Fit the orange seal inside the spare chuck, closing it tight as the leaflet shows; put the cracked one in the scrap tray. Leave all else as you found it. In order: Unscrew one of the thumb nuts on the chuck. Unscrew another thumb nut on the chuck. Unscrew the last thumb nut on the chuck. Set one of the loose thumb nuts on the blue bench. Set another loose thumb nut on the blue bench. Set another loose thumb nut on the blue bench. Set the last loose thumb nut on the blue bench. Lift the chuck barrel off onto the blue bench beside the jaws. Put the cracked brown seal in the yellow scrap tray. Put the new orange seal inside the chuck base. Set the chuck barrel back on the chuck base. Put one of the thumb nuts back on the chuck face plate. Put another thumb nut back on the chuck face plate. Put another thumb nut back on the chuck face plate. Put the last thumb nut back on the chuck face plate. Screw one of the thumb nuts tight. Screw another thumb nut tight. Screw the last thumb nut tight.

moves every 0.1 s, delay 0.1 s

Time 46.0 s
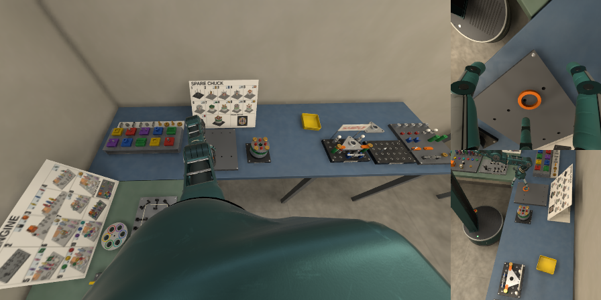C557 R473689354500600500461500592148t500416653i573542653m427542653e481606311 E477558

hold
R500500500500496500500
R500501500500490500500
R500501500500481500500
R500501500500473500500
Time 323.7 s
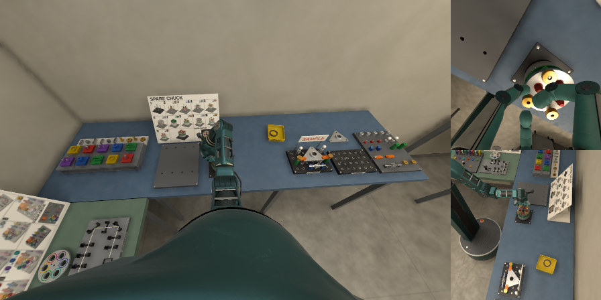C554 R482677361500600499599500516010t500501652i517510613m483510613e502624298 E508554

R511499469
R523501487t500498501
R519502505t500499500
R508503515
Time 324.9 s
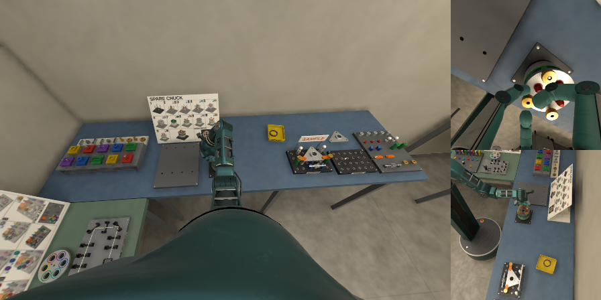C555 R482678361500600499599500516010t500501652i517510613m483510613e502624298 E508554

R510499468
R523501486
R520503505
R508503516
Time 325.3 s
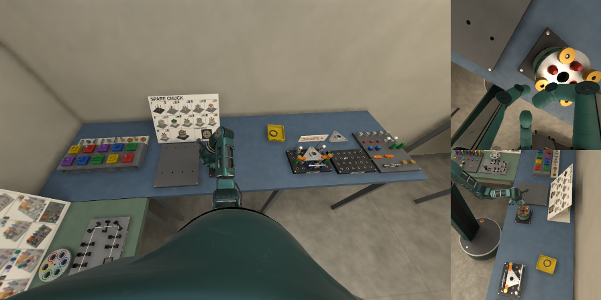C554 R486677352500600501599500516010t500500652i517510613m483510613e505631290 E508554

R498501516
R493499515
R493499519
R496501522
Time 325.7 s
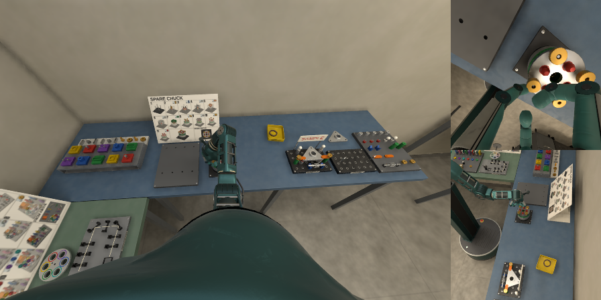C554 R486677356500600499599500516012t500497654i517510613m483510613e504628295 E508554

R493501521t500506497
R487500512t500507496
R488497487t500503498
R495496465t500500499
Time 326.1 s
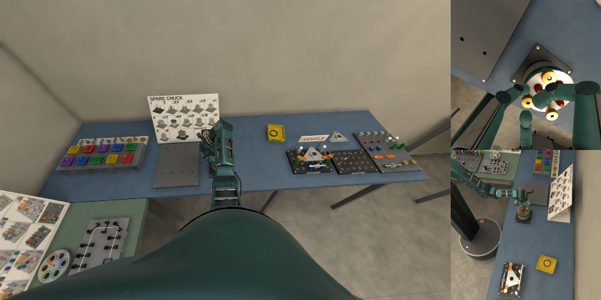C555 R482678361500600499599500516010t500500652i517510613m483510613e502624297 E508554

R510499468t500499501
R523501486
R519502505
R508503516
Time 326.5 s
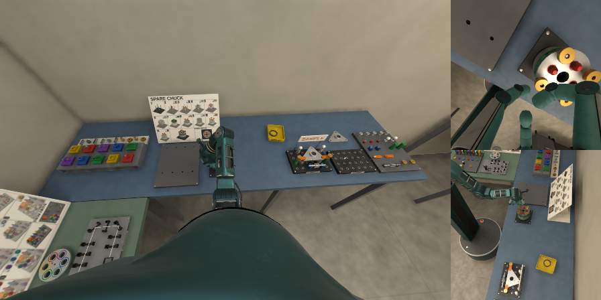C554 R486677352500600501599500516010t500500652i517510613m483510613e505631290 E508554

R498502516
R493500515
R494500519
R497501521t500504498
